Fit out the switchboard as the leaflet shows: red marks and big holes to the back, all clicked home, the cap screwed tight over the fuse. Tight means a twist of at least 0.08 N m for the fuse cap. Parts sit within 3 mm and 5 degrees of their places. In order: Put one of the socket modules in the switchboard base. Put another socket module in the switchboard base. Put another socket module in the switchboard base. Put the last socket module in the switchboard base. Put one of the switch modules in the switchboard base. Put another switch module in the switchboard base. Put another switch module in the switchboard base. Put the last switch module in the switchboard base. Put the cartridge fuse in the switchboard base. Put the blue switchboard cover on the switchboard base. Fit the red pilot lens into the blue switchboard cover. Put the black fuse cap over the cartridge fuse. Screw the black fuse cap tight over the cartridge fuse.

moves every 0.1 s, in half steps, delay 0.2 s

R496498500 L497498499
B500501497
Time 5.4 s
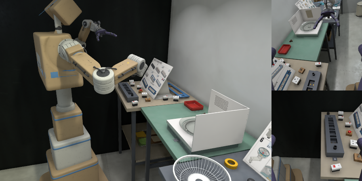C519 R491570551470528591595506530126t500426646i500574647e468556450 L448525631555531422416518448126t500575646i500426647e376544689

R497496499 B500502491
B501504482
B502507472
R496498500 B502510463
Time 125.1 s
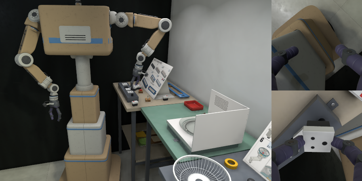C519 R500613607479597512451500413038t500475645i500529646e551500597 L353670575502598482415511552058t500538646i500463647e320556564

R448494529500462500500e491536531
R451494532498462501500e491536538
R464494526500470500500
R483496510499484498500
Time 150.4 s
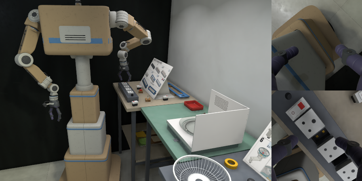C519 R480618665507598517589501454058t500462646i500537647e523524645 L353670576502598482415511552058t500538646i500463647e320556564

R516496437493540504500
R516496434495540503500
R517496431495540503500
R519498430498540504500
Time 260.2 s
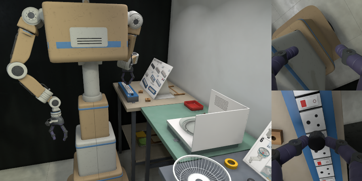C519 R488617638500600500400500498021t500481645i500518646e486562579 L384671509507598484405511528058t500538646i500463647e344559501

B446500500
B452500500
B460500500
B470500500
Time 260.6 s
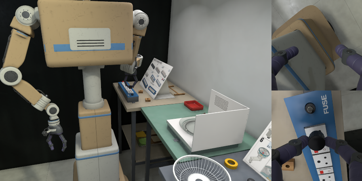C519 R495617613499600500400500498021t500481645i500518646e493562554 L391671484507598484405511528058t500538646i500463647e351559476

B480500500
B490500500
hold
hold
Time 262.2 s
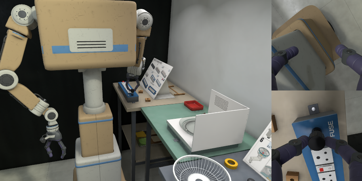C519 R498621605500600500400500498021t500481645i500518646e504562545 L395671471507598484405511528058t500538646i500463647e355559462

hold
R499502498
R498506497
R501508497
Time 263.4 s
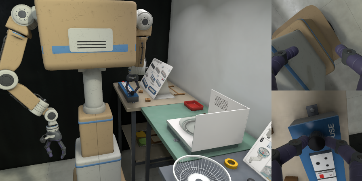C519 R498625605499600500400499499021t500481645i500518646e509562545 L395671470507598484405511528058t500538646i500463647e355559462

R501500497500582500500
R501500497500606500500
R501500497500608500500
R502500496500608500500
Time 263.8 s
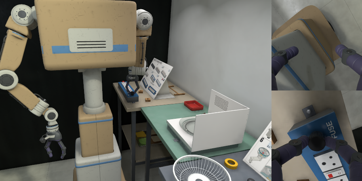C519 R497626605500600500404500528021t500481645i500518646e509563544 L395671470507598484405511528058t500538646i500463647e355559462

R502500496501608502500
R502500496501608502500
R502498496500612500500
R502498496500612500500
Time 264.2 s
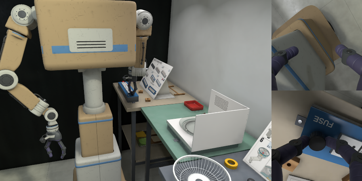C519 R497626605499600500450500587021t500481645i500519646e508564540 L395671470507598484405511528058t500538646i500463647e355559462

R502500496500610500500
R502500496500610500500
R504498495498610501500
R504498495498608501500
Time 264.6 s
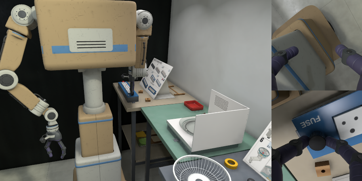C519 R497626605499600501526500596021t500482645i500519646e509564538 L395671470507598484405511528058t500538646i500463647e355559462

R501500495500608500500
R503498493500610500500
R503498493498608501500
R503498493498610501500
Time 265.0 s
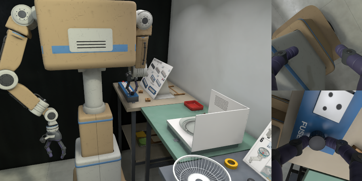C519 R497626605499600501587500550021t500482645i500519646e509564538 L395671471507598484405511528058t500538646i500463647e355559462

R501498495497602499500
R500498493497566499500
hold
R500498493500506500500
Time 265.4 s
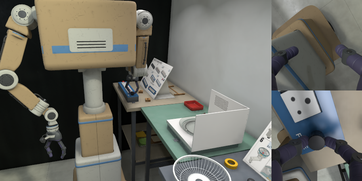C519 R498626605499600501597501476021t500481646i500518646e508564540 L395671470507598484405511528058t500538646i500463647e355559462

hold
hold
Rt500508497i500489496
Rt500503499i500496499
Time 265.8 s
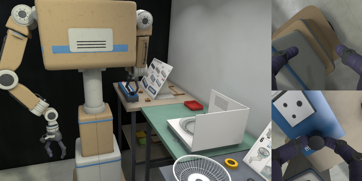C519 R498626605500600501594501465021t500480646i500518646e509564540 L395671470507598484405511528058t500538646i500463647e355559462

Rt500499500i500501500
Rt500497500i500503500
Rt500495500i500505500
R499498498t500494500i500508500
Rt500497500i500506500
hold
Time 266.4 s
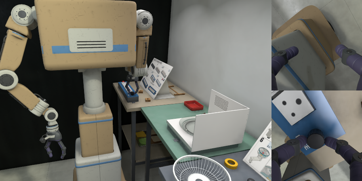C519 R498626605500600501594501465027t500476646i500520646e509564540 L395671470507598484405511528058t500538646i500463647e355559462

hold
R501498497
R501500497500492500500
R501500497500454500500
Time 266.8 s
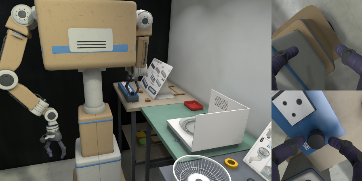C519 R497626605500600500594501465036t500473646i500526646e508564540 L395671471507598484405511528058t500538646i500463647e355559462

R501498497500412500500
R501498497500388500500
R502498499502384499500
R502498499502386499500
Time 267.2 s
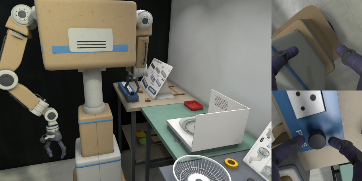C519 R497626605500600500600500506037t500473646i500526646e509564539 L395671470507598484405511528058t500538646i500463647e355559462

R501496497500384500500
R501496497500386500500
R502498499501384502500
R502498499500386500500
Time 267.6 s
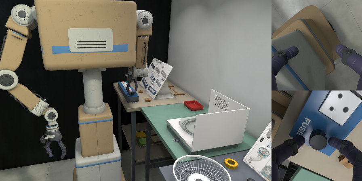C519 R497626605500600500562500579037t500473646i500526646e509564538 L395671470507598484405511528058t500538646i500463647e355559462

R501498497500388500500
R501498497500388500500
R502498499500388500500
R500498500500388500500e499494522
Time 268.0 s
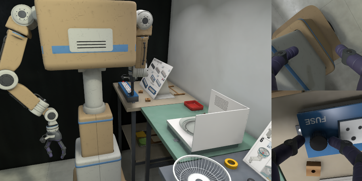C519 R498626605500600501483499599037t500473646i500526646e509564538 L395671470507598484405511528058t500538646i500463647e355559462

R501498497500386500500
R501496497500384500500
R501498497499386498500
R502498499499386498500
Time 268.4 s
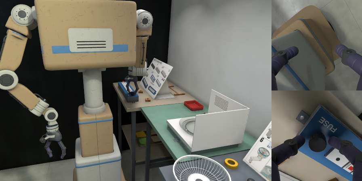C519 R497626605500600501416499554037t500473646i500526646e509563541 L395671470507598484405511528058t500538646i500463647e355559462

R502498499500384500500
R499498498498386501500e505492523
R501496497498386501500e501496513
R501496497500386500500e498500504
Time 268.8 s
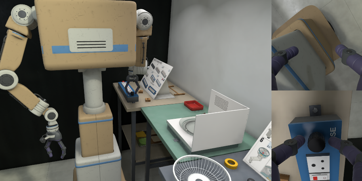C519 R497626605500600501403500474037t500473646i500526646e511562546 L395671470507598484405511528058t500538646i500463647e355559462

R499498498502386499500e497502499
R499498498501386497500e500500500
R502498499499384498500e501498502
R502496499500386500500e501498502
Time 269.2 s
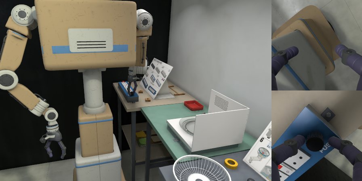C519 R497626605500600501454500411037t500473646i500526646e511562547 L395671470507598484405511528058t500538646i500463647e355559462

R502498499501392502500e500500500
R499498498502430499500
R501498497502474499500
hold
